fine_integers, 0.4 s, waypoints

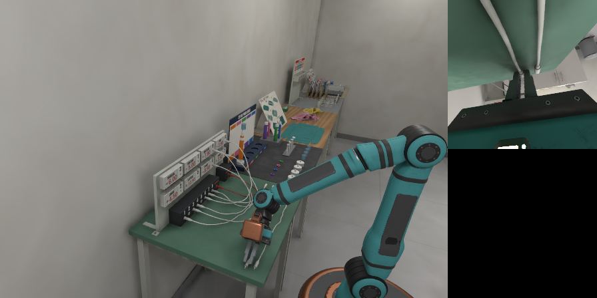R 527 187 15, 16 72 -68, -98 22 0, 9. Base. Camera 470 1011 795, 18 -90 -39, -97 -22 5
52687,18745,1549,-15119,18878,6594,892,0,0,0

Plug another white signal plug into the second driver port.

51985,18660,4781,-14301,20071,5737,0,3,-2,0
